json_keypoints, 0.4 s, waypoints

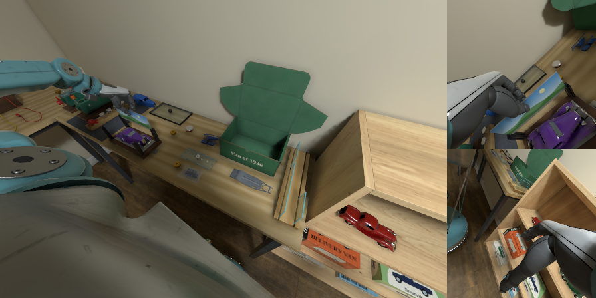R 200 -440 861, 1 1 -100, 77 64 1, 96, tips 15 -12 123, 21 106 124, 4 106 125. L 345 675 948, 1 -2 -100, -100 -9 -1, 0, tips 15 -40 124, 20 -54 125, 4 -54 124. Base. Head 35 50. Camera 140 44 1334, 53 37 -77, 57 -82 0
{"right": {"points": [199.6, -440.3, 980.8, 155.6, -476.7, 860.3, 244.8, -402.5, 861.2], "thumb": [15.0, -12.0, 123.1], "index": [21.2, 105.6, 124.3], "middle": [4.1, 106.3, 125.3]}, "left": {"points": [343.7, 676.8, 1067.6, 335.1, 673.8, 947.5, 355.0, 675.6, 947.7], "thumb": [14.6, -40.4, 124.3], "index": [19.9, -53.8, 125.0], "middle": [3.5, -53.6, 123.6]}, "base": [0.0, 0.0, 0.000], "head": [0.611, 0.874]}

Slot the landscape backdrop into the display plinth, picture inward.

{"left": {"points": [344.5, 677.7, 1058.3, 335.0, 674.2, 938.3, 354.9, 675.9, 938.3], "thumb": [15.6, -52.2, 120.3], "index": [19.8, -46.5, 122.2], "middle": [3.9, -49.7, 121.8]}, "base": [0.0, 0.1, 0.000], "head": [0.609, 0.873]}
